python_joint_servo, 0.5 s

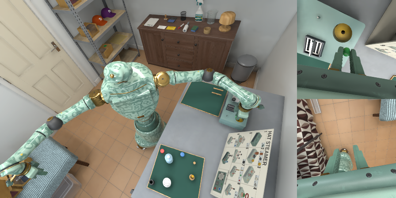R joints 110 67 -84 47 -150 135 -37, 460 -644 235, 0 0 -100, -57 -82 0, 32. L joints 62 84 -47 68 124 -118 -99, 387 662 128, 0 -1 -100, 86 -51 0, 17. Torso joints 329. Base. Camera 721 163 1072, -58 -5 -81, 18 96 -19
right.servo_j([1.924, 1.165, -1.459, 0.814, -2.615, 2.362, -0.644])
right.gripper.move(0.032)
left.servo_j([1.081, 1.462, -0.827, 1.183, 2.163, -2.054, -1.725])
left.gripper.move(0.017)
torso.move(0.329)
base.move(0.000, 0.000, 0.000)

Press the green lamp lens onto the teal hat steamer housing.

right.servo_j([1.924, 1.163, -1.460, 0.813, -2.615, 2.361, -0.645])
left.servo_j([1.126, 1.427, -0.765, 0.809, 2.054, -2.082, -1.993])
left.gripper.move(0.009)
